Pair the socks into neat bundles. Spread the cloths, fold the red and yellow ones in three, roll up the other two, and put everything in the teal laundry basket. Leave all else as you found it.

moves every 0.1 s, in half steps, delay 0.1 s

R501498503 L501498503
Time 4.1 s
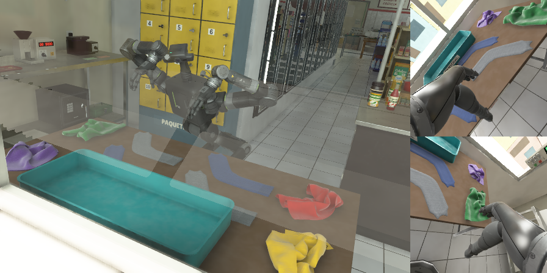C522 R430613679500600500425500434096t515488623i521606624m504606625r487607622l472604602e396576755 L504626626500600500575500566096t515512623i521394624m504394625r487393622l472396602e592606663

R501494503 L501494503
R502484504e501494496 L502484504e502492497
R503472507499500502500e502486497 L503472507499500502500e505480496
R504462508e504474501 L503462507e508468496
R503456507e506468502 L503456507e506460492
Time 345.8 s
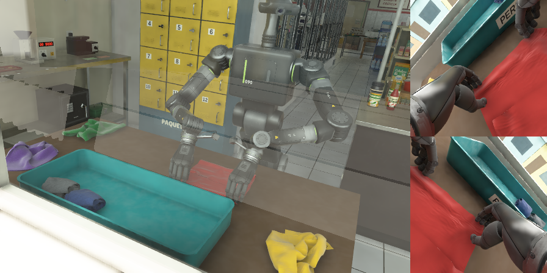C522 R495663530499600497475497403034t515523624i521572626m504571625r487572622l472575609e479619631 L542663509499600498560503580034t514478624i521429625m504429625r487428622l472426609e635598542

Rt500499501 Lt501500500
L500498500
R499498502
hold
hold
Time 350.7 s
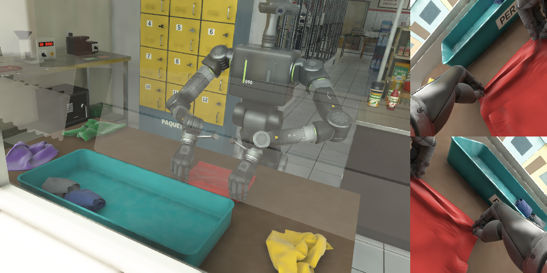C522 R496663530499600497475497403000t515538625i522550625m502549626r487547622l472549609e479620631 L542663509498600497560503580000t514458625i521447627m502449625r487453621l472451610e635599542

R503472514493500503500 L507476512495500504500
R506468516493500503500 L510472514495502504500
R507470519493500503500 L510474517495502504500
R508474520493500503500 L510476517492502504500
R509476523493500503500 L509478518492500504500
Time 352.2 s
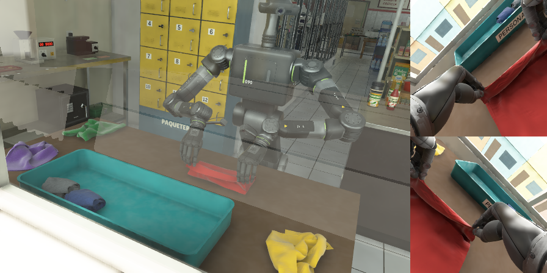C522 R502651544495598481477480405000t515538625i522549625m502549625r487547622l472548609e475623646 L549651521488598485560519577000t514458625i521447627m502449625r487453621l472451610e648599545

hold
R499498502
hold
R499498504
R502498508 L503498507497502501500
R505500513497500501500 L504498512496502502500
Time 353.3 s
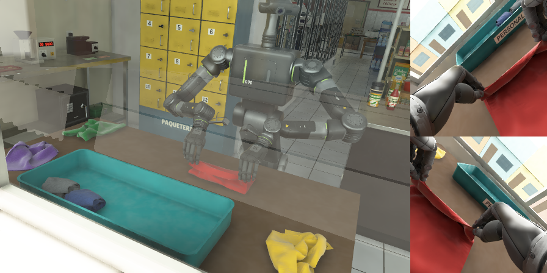C522 R505651549494597476477475406000t515538625i522549625m502549625r487547622l472548609e475625652 L551652526485597480560525576000t514458625i521447626m502450625r487453621l472451610e652600547

R514506526493498500500 L512504525494502506500
R515510527492498502500 L511508527495502504500
R514512526492498502500 L512512525495502504500
R510516524492498502500 L510514521492502504500
R510518521492498502500 L509518518494502506500
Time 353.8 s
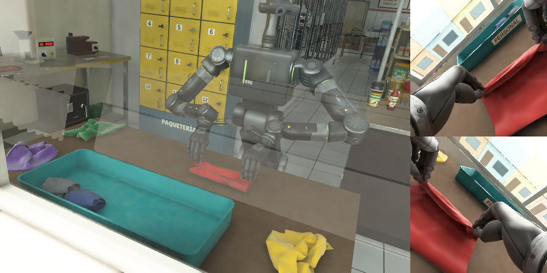C522 R509653556493595469478469408000t515538625i522549625m502549625r487547622l472548609e476628660 L553654532480595476561531573000t514458625i521447626m502450625r487453621l472451610e656603550

R509520518 L506518516495500504500
R507520514494500501500 L507516512495500504500
R504516508 L503514509
R501512506497500501500 L502512504498500503500e501502503
L499506502499500502500
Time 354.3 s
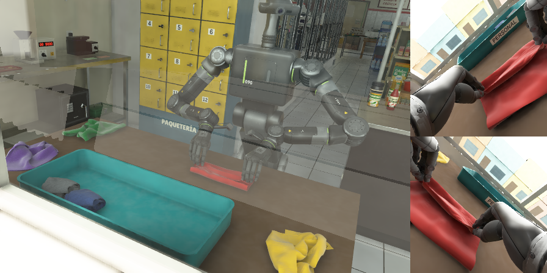C522 R511658560492593464479463409000t514538625i522549625m502549625r487547622l472548609e478630666 L555658535477593472560537571000t514458625i521447626m502450625r487453621l472451610e659607554

R499502502
hold
L500498500
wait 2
R498498499
hold
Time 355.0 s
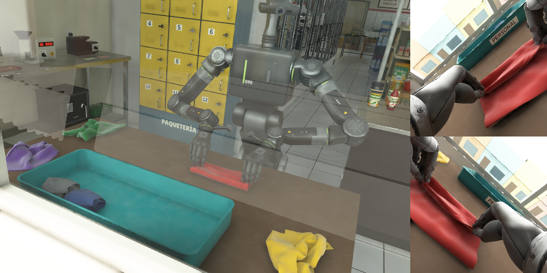C522 R511659560492593464479463409000t514538625i522549625m502549625r487547622l472548609e478630667 L555659535476593471559538571000t514458625i521447626m502450625r487453621l472451610e658607554

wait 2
Rt505533483i497482491m502493495r500502500l500503500 Lt505467483i498520491m502507496r500497501l499497500
R500498500t502513494i499501500m502507499r499511501l498513501 L500498500t503489494i499502499m502495499r500492501l497489501
Rt501488500i500519501m501522502r499522502l499525501 Lt501515499i500485499m501483500r499474502l498478501
Rt501477500i500523500m500527501r500522500l501524500 Lt501525500i500478499m500478501r499475500l500478500
Rt500474501i499521499m501520500r501514499 Lt501528501i500479498m501484500r501482499
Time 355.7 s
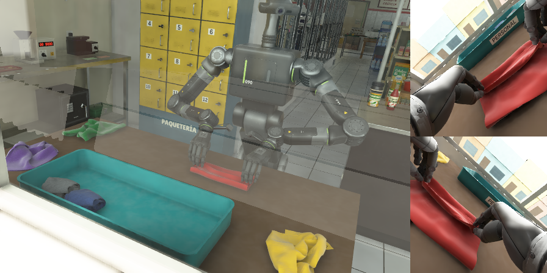C522 R511659560492593464479463409001t515540623i521555627m503557625r487558623l470562611e478630667 L555659535476593471559538571000t514458623i521443627m503443625r487442623l470440611e658607553

R500498500t500487500i499512499m501508499r501508498l502508499 Lt500515500i500488499m501489499r501492498l501492499
Rr500506499 L499498502t500504500i500497500m501495500l502494499
Ri500501500
Rt500501500
L500498500
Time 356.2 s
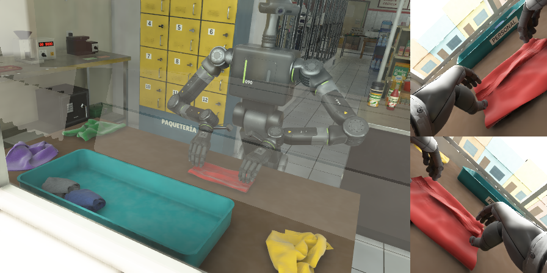C522 R511659559492593464479463409045t515517624i521576625m504576625r487576621l473579610e478630667 L555659535476593471559538571045t515483624i521424625m504424625r487423621l472422609e658607553

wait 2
R499496502 L500496500
hold
L500496500
R500498500
R500496500 L499496502
hold
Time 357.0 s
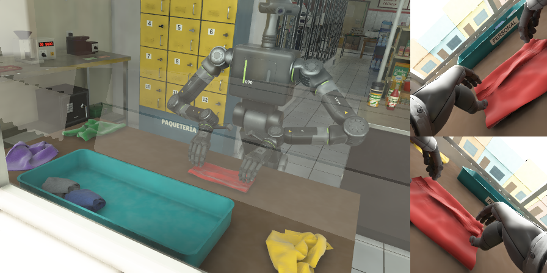C522 R511658560492593464479463410044t515518624i521576626m504576625r487577621l473579610e478630667 L555658535476593471559538571044t515483624i521424625m504423626r487423621l473421609e659606553

R500496500 L499496502
hold
R500496500 L500496500
hold
R500496500
hold
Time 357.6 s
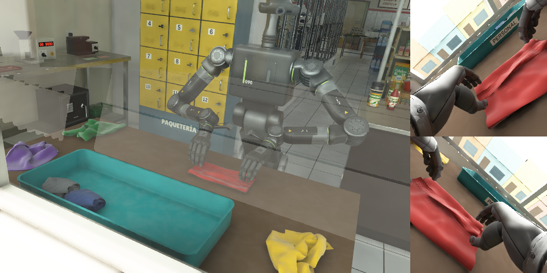C522 R511658560492593464479463409044t515518624i521576626m504576625r487577621l473579610e478630666 L555658535476593471559538571044t515483624i521424625m504423626r487423621l473421609e659606553

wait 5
L497498501
hold
hold
L500500500
L502498501
R503494507501500498500 L503494507501500498500
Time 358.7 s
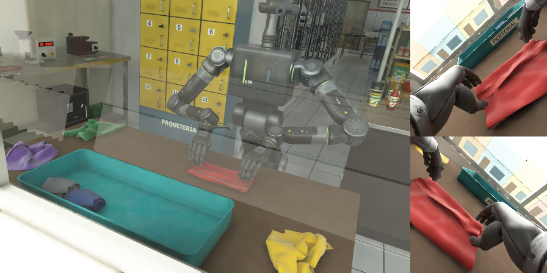C522 R511657559492593464479463410044t515518624i521576626m504576625r487577621l473579610e478630666 L555658535476593471559538571044t515483624i521424625m504423626r487423621l473421609e658606553

R507488514504498498500 L507488512503502495500
R508482520508498498500 L509482518506502494500
R507476519511496498500 L510476517510502492500
R502474511516494498500 L507472512512506489500
R498472503521492497500 L505470503515512486500
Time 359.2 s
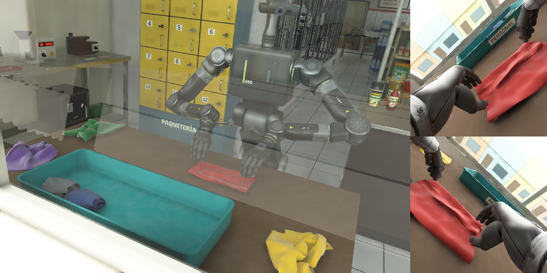C522 R513654563494595468480468407044t515518624i521576626m504576625r487577621l473579610e476628666 L557655538479595476562532572044t515483624i521424625m504423626r487423621l473421609e659604552

R494470501524492497500 L503470499516514484500
R493468500524490497500 L504468498516514484500
R492468502521490497500e474470463 L504468498516512484500
R492472502518492498500e478472468 L504470498513512487500
R493480503514496497500 L503478499511508491500
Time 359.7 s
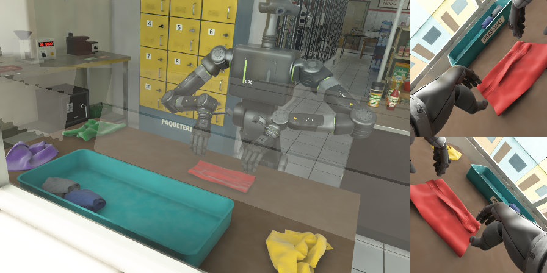C522 R511647564498599487487487402044t515518624i521576626m504576625r487577621l473579610e470622657 L559647539491599490573513567044t515483624i521424625m504423626r487423621l473421609e659594547

R494484501509496497500 L502484501507506493500
R498490503506498499500 L500490500
hold
hold
hold
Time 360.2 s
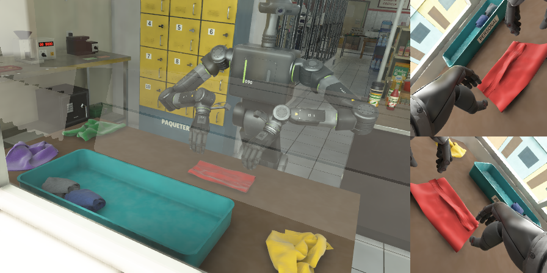C522 R510644565499600495490495401044t515518624i521576626m504576625r487577621l473579610e468619653 L559644539496600496576506564044t515483624i521424625m504423626r487423621l473421609e659590545

R499504494t500505500i500494500m500494500r500495500l500497500 L496504499501500498500t500493500i500506500m500506500r500505500l500506500
R501510488t500511500i500489500m500489500r500489500l500491500 L491510496i500511500m500511500r500511500l500511500
R501514481500498500500t500508499i500495499m500498499r500494500l500493500 L483516493501502498500t500494500i500505500m500506500l500505500
R500518476503498499500t500499500i500498500m500499500r500499500l500501499 L478518490501502498500t500495500i500505500m500506500r500505500l500505500
R499520473503498499500t500502500i500497500m500497500r500498500l500499499 L476520489t500496500r500502500
R502520472t500502500l500496500 L476520489503502499500t500500499i500501500m500501500
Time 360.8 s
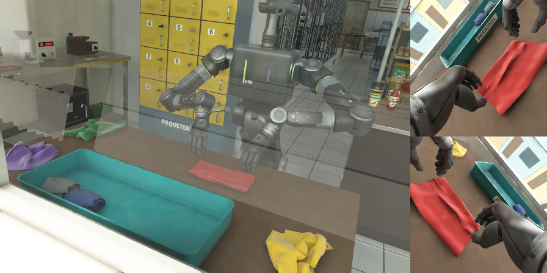C522 R510647561500600496491496401029t515525624i521569625m504570625r487569621l473572609e469620651 L556647537497600497577504564028t515475624i521432626m504432626r487433621l473429609e655592544

R501520474502498501500i500497500 L476520489t500494499i500504499m500502499e474504492
R501520474503498499500t500506499i500495499m500498499l500497500 L476518489501502498500t500498500i500501500m500500499
R501520474t501517495i500490497m500495498 L478520490502500497500
R502520475503498499500t500498501i500501500m499500500 L478520490502500497500
R501518477t500503500i500499500m500498500 L480518491501502498500
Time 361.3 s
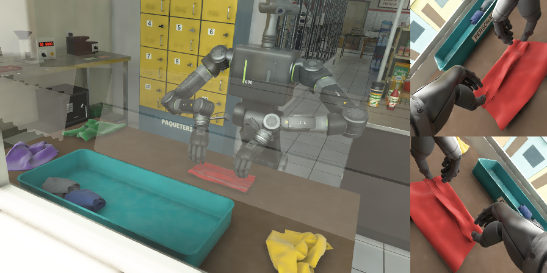C522 R511653554500600498492498400014t516533623i521560624m504564624r487566621l473568609e472621646 L550653534499600499578501563021t515471624i521435625m504435625r487434621l473432609e648594542

R501514481t499492502i500506501m500502501 L483516493
R499510487500500500500t499496501i500503501 L486512495
R501506491 L489506498500500500500
R501502496t500498501 L496502499
hold
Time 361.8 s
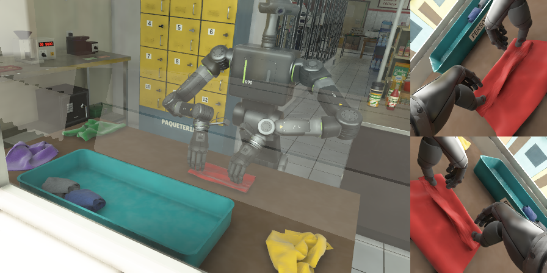C522 R511657549500600500493500400020t515529624i521564625m504565625r487566621l473568609e475622642 L546657532500600500578500562022t515472624i521435626m504434625r487434621l473432609e643596542

hold
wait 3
R501498503
R501498506 L501496503
hold
R501498503
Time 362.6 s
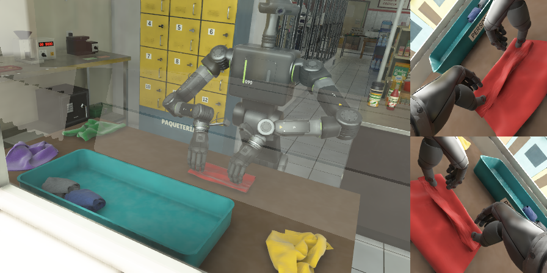C522 R511657549500600499493499400022t515528625i521565626m504565625r487566621l473568609e475622642 L546657532500600500578500562022t515472624i521435626m504434625r487434621l473432609e643596542

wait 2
R500500500 L501500503
R500504500 L501504503
R501508503 L501510503
R501510503 L500510500
R501510503 L500510500
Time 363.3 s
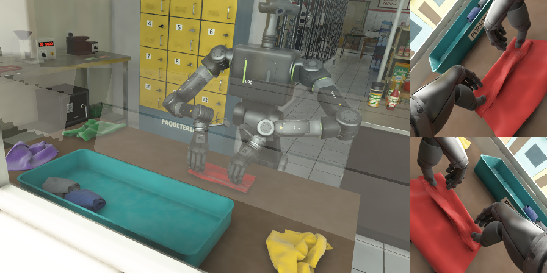C522 R511658549500600500493500400022t515528625i521565626m504565625r487566621l473568609e475622642 L546658532500600500578500562022t515472624i521435626m504434625r487434621l473432609e643596542

R502510501 L500510500
R502510501 L501510503
R499508502 L501510503
R499508502 L501510503
R501510503 L501510503
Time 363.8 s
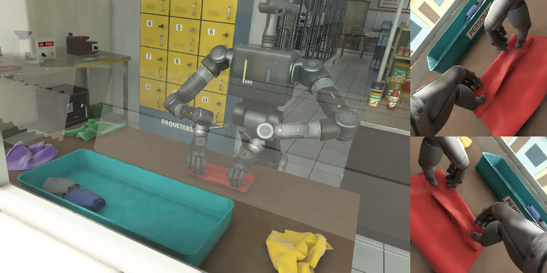C522 R511661549500600499493499400022t515528625i521565626m504565625r487566621l473568609e476623643 L546661532500600500578500562022t515472624i521435626m504434625r487434621l473432609e643598543

R502510501 L501508503
R501498503 L501498503m500500501
R501494503i500501500 Li500499500
L500498500
R500498500
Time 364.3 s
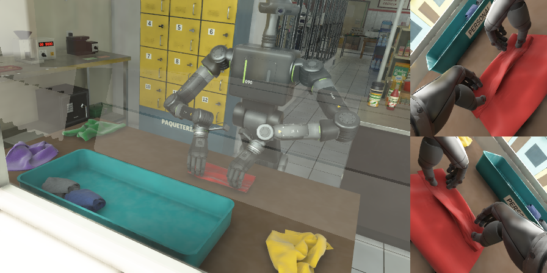C522 R511662549500600499493499400021t515528625i521565626m504565625r487566621l473568609e476623643 L546662532500600500578500562022t515472624i521435625m504435625r487434621l473432609e643599543

hold
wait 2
R502500501
R502502501 L501502503
R501504503
R501504503 L502502501
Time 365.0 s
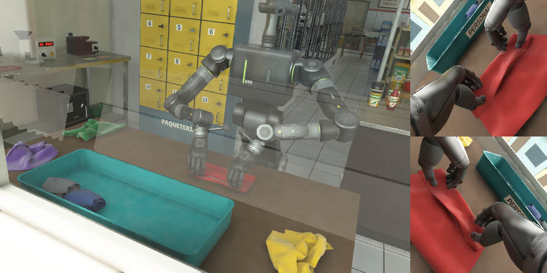C522 R511663549500600499493499400022t515528625i521565625m504565625r487566621l473568609e476624643 L546662532500600500578500562022t515472624i521435625m504435625r487434621l473432609e643599543

R499506502
L502504501501500498500
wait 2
R501504503t501497499i500505500m500504500r500503500l500503500 Lt500505500i500496500m500495500r500496500l500496500
R501504506t501490499i501512500m500510500r500509500l500509500 L502504504t500512500i500489500m501488500r500490500l500491500
R500506507t501482499i501519499m500514500r501512500l501511500 L506504506t500519500i500481500m501481500r500488500l500486500
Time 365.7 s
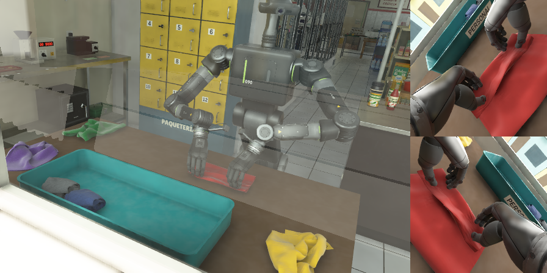C522 R511663549500600499493499400023t515528624i521565625m504566625r487567621l472569609e476624643 L546662532500600500578500562023t515472624i521434625m504434625r487434621l473431609e643599543

R499504509t500475499i501525499m500516500r500516500l500516500 L507504504t500525499i500475499m501476499r500485501l500484500
R499504509t500470498i500526498m500517500r500515500l500516499 L507504504t500530498i500471498m500471498r501479500l500484498
R500504510t499468497i499515500m500517500r500517500l500514497 L507504504t500522498i500472496m500471497r501475498l500486496
R499504512t499475496i499505501r500512500 L507504504t500507500i500479496m500478497r500478497l500491497
R498504511i500499502l500506498 L507502504t500497501i500489497m499488498r500488498
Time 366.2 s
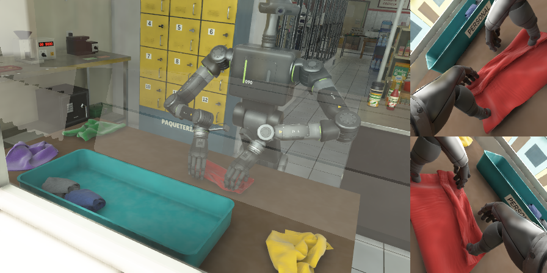C522 R511663550500600499493499400084t516495623i521598624m504591625r487590622l473592608e476624645 L547663533500600500579500562092t515506623i521398624m505400623r488405621l472407608e644599544

R499502509t499495499i500498501 L506500506i500504502m499499501r499501501
R499502509t499501501 L507500507t500489502i500515505m499509504r500511502l500502501
R500504510t499505502i500499500 L506502506t500483502i500519505m500513504r500511502
R500504510t499508502 L506504506t501478501i500518503m500513502
R499504509t499509502 L506506506m500508501r500503500
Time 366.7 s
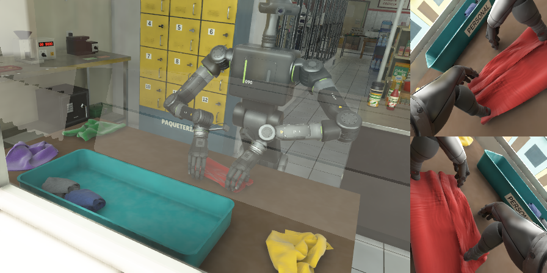C522 R511664552500600499493499400096t515484621i521597626m504597625r487597622l472598606e475624646 L548663534500600500578500562085t515499625i521401625m504397625r488403621l472404607e645599544

R499504509t500510502 L506506506t501489499i500508500m500505500r500504500l500503501
R498506506t500510502m500499501 L507506504t501492499i500509499m500509500r500509500l500507502
R498506506t500509501 L507504504t501497499i500506499r500511500l500510502
R498506506t500508501 L507504504t501500500r500509500l500508501
R500506507t500508501m500499500 L505504503t501500500i500502500m500504500r500507500l500507500
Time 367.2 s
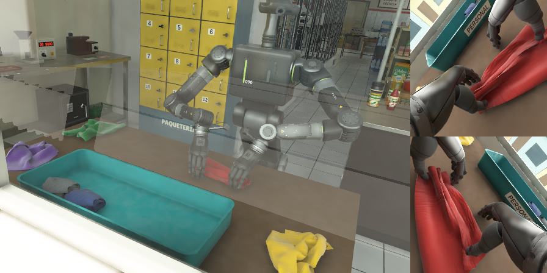C522 R511663554500600500493500400088t515494623i521596626m504597626r487597622l472598606e475624647 L550663536500600501578499562054t515483624i521417626m504411625r488413622l472412609e646599544

R499504509 L505504503t500501500r500505500
R499504509 L507504504t500502500i500502500m500503500l500503500
R497504508 L507504507i500502500r500503500l500502500
R500506507 L507504507
R500504507 L507504504m500501500
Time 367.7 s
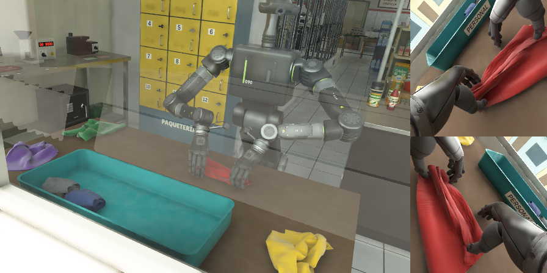C522 R511663556500600500493500400082t515500624i521596626m504596626r487597622l472598606e475624649 L551663536500600500578500562050t515481624i521419625m504415625r488421622l472420609e648599545

L505504503l500501500
Rt501500501 Lm500501500r500501500
Rt501499501
Rt501498501
Rt501497500
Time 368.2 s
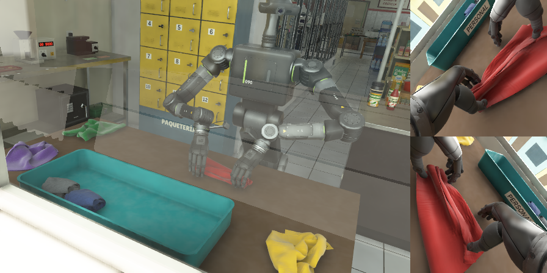C522 R511663556500600500493500400080t515501625i521596626m504596626r487597622l472598606e474624649 L552663537500600500578500562049t515482624i521419625m504416625r488423622l472421609e648599545

Rt501497500
Rt501496499
hold
Rt500496499
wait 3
R498498506 L502498501t500503501r499500500
R497490508499504502500t500498500 L502490501500498500500t500510501i500494500m500495500r499492501l500494500
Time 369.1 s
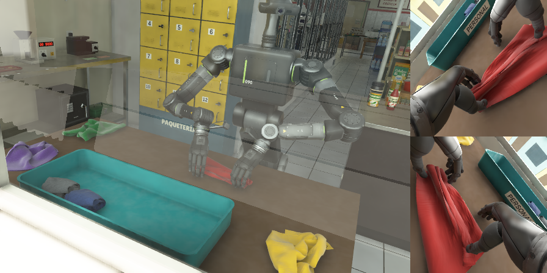C522 R511663557500600500493500400084t515497624i521596626m504596626r487597622l472598606e474624649 L552663537500600500578500562049t515482624i521419625m504416625r488423622l472421609e648599545

R499478509497508501500 L502478501499494502500t500518501i500486500m500488500r500483500l500484498
R500468510497510501500 L499468502498494503500t500519500i500484500m500486500r500483500l500482497
R499464512497510501500t500501500 L499464502497494501500i500489500r500486499
R498464511497510501500 L499462502497494501500t500507499l500495498
R499464509497510501500 L501464503499494502500l500498499
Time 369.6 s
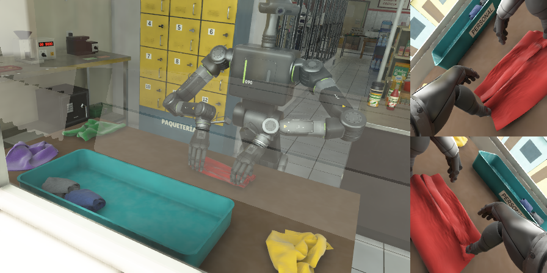C522 R511657559500600498486498401085t515496624i521596626m504596626r487597622l472598606e474624650 L552657537499600499575501566086t515503625i521402626m504402625r487403622l472403606e649598545

R499466509500510500500 L502466501499494502500t500501500
R500468510500510500500 L500468500499494502500
R500472510500508500500 L499472502
R500478507499506502500 L501478503500496500500
R499484504 L500484500
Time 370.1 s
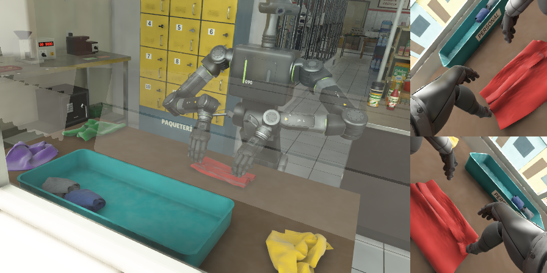C522 R511649561499600498478497403085t515497624i521596626m504596626r487597622l472598606e474624649 L552649537498600498572502569089t515505625i521402626m504402625r487401622l472401605e649596544

R501492503500502500500
L499496502
L501498503
hold
Rt500503500i500498500m500498500r500497500 Lt500498500i500502500m500503500r500503500
R500500500t500509500i500492500m500492500r500492500l500495502 L499502502t500492500i500507500m500508500r500508500l501505502
R500502500501498498500t499512500i500489500m500489500r500488500l500492503 L497504501501502498500t500489500i500511500m500512500r500512500l501508503
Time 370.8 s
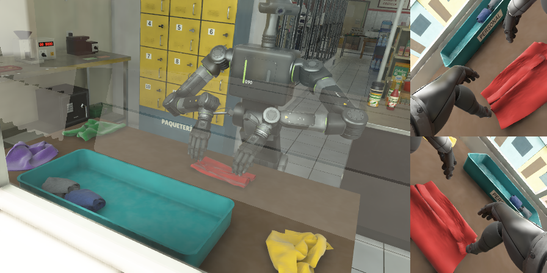C522 R511648561499600497476497403084t516497624i521596626m504596626r487596622l472598606e474624649 L552648537498600499572502570087t515504625i521402626m504402625r487402622l472401605e649595543

R501504498503498499500t499511500i500489500m500488500r500488500l500493503 L496506502501504498500t500490500i500510500m500512500r500512500
R501506498t500511500i500489500m500488500r500488500l500491502 L497504501501504498500t500490500i500510500m500512500r500512500l500508502
R503506499503498499500t500510500i500489500m500488500r500488500l500488501 L497506501501504498500t500490500i500510500m500512500r500512500l500511501
R502504501t500510500i500488500m500488500r500488500l500489500 L497504501501504498500t500491500i500510500m500512500r500512500l500514501
R500504500503500499500t500509500i500487500m500487500r500488500l500491499 L496504502501504498500t500491500i500512500m500512500r500512500l500512500
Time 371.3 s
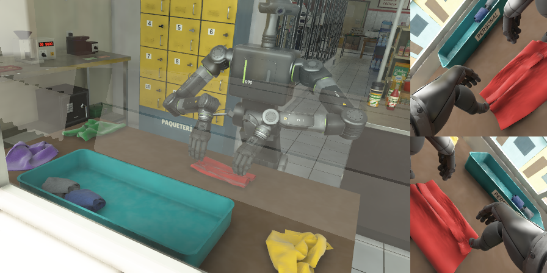C522 R511649561500600499478499403049t515514625i521578626m504578626r487577622l472583610e474624648 L551649537500600500574501568054t515488625i521419626m504421625r487420622l473415609e648596543

R500506500503500499500t500509500i500488500m500488500r500489500l500490500 L496504502501504498500t500491500i500513500m500512500r500512500l500512500
R502504501503498499500t500510500i500494500m500494500r500495500l500488500 L497504501502504497500t500490500i500512500m500505500r500505500l500511500
R503504499t500503499i500497499m500498499r500497500 L497504501t500489500m500505500r500505500l500505500e493492496
R501504498503500499500t501514496i500490497m500495498 L497504501501502498500t500496499i500504499m500503499l500504500
R500506500503500499500t500503500i500498500m500499500 L496506502501504498500t501485496i500509497m500507498
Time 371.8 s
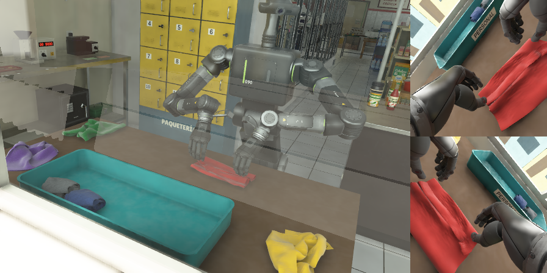C522 R511651560500600502479502402021t515528624i521564625m504563626r487564622l472566609e475624647 L550651537502600501576498565024t515474625i521436626m504435626r487435622l473433609e647595543

R502504501503498499500t501506499i500498500m500498500 L496506502501504498500t500498500i500501500m500501500
R502504501t501515495i499493497m500496498 L496504499501504498500t500491498i500504499m500501500l500501500
R501504498503498499500t500498500i500501500m500501500 L496504499501504498500t499504501i500496501m500498501
R503506499t499494503i500505502 L497504501501504498500
R503504499t499490504 L498504503501504498500t500504501
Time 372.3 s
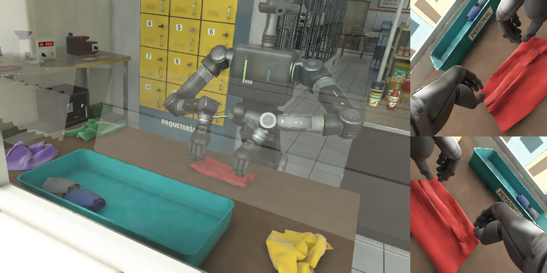C522 R512653560501600504480504402001t516541621i520555623m504559624r487563622l472565609e475624647 L549653537503600502578496563009t515464623i521441624m504439625r487437622l472435609e645595542

R502504501503500499500i500503501 L497504501501504498500
R502504501503498499500 L497504501502504497500
R501506498503498499500 L497506501
R501506498 L496506502501502498500
R503504499501500498500 L496506502501504498500
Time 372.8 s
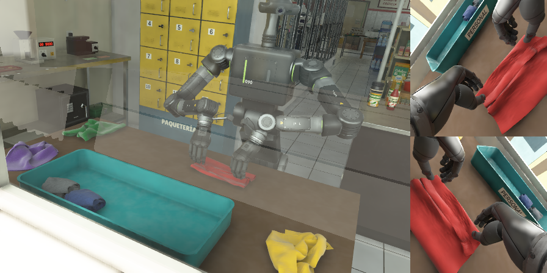C522 R512654560501600506481507402016t515531625i521562626m504562625r487563622l472565609e476624646 L549654537506600504580493560016t515468624i521438625m504438625r487437622l472435609e644595542

R502504501503498499500 L497504501501504498500
R500504500503498499500 L497502501501504498500
hold
hold
hold
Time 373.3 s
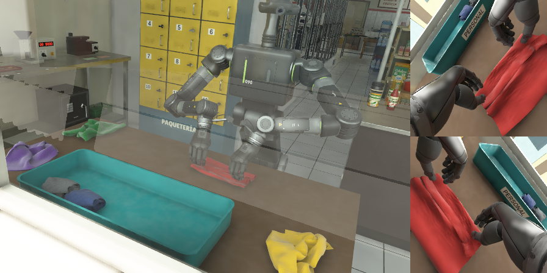C522 R512656559502600508482509402016t515531625i521562626m504562625r487563622l472565609e476624645 L548656537507600505581491557016t515468624i521438625m504438625r487437622l472435609e643595542

R501500503 L501502503
R501506503 L501506503
R501510503 L501510503
R501510503 L502510501
R501510503 L502510501
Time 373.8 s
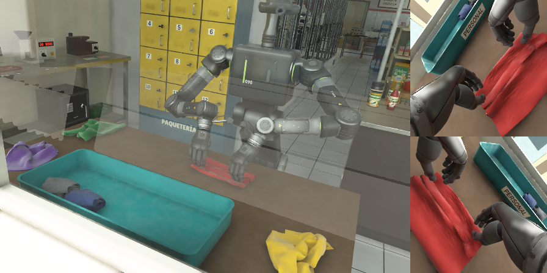C522 R512657559502600508482509402016t515531625i521562626m504562625r487563622l472565609e476624646 L548657537507600505581492557016t515468624i521438625m504438625r487437622l472435609e643596542

R502510501 L500510500
R500510500 L499510502
R500510500 L499510502
R501510503 L501510503
R501510503 L501510503
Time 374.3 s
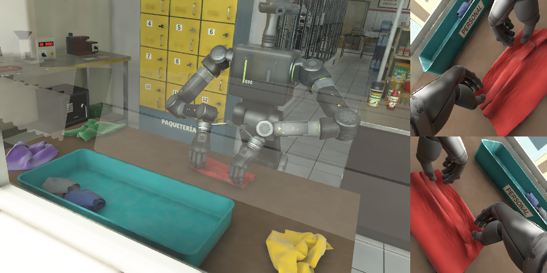C522 R512661559502600508482508402016t515531625i521562626m504562625r487563622l472565609e477625647 L548661537507600505581492557016t515468624i521438625m504438625r487437622l472435609e643597542

R501510503 L501510503
R501510503 L502510501
R501510503 L502510501
R501496503 L502498501
hold
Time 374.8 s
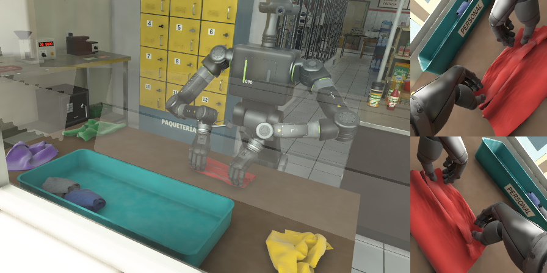C522 R513662559502600508482508402015t515531625i521562625m504562625r487563622l472565609e478626647 L548662537506600504581492557015t515468624i521439625m504439625r487437622l472435609e643598543

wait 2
L501498503i500499501
R500498500
R500500500 Lm499499501
R500502500i501500500 L500502500
R501504503 L502504501
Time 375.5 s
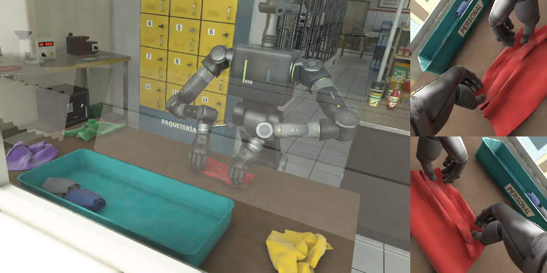C522 R513662559502600508482508402016t515531625i521562626m504562625r487563622l472565609e477626647 L548662537507600505581492557016t515468624i521438626m504438625r487437622l472435609e643598543

R501506503
R501506503i500501500 L502504501i500498500
hold
R501506503 Lm501498500
L502504501
Ri500502501
Li500498500
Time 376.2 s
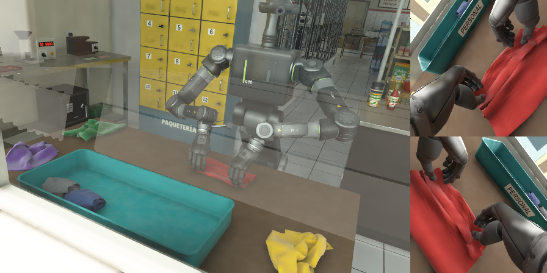C522 R513663559502600507482508402015t515531625i521561625m504562625r487563622l472565609e478626648 L548662537507600504581492557016t515468624i521438625m504438625r487437622l472435609e643598543

hold
Ri500503501 Lt497518500
Lt495531501
Lt495528501
Lt496521499
Ri500504501 Lt497517497
Lt498517496
